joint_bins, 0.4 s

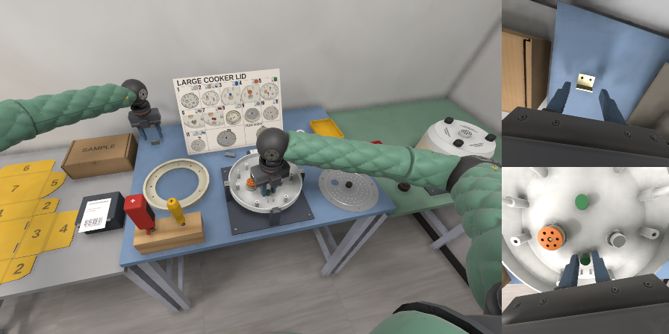R joints 53 47 -72 126 63 -95 60, 575 -147 70, 0 0 -100, 23 -97 0, 25. L joints 81 34 -99 68 -92 73 -141, 958 274 44, 0 0 -100, 8 -100 0, 54. Torso joints 782. Base. Head -10 48. Camera 143 -13 689, 66 -11 -74, -17 -99 0

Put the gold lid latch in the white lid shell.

130 128 130 131 131 125 130 74 127 127 128 127 127 126 128 125 129 128 128 128 128 128
